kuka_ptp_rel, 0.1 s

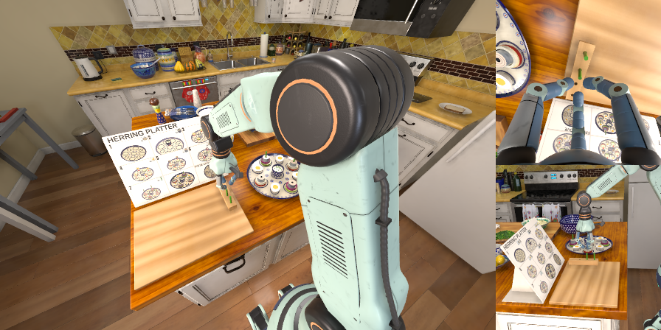R joints -7 14 103 -2 55 -66, 451 54 120, 0 -1 -100, 28 96 -1, 17, tips 0 -17 147, 15 8 146, -14 8 146. Torso joints 276. Base. Camera 45 172 616, 64 -33 -70, -47 -89 0

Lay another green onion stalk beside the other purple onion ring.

PTP_REL {A1 -0.10, A2 0.13, A3 0.19, A4 -0.03, A5 -0.32, A6 0.12}
GRIP(17.5)
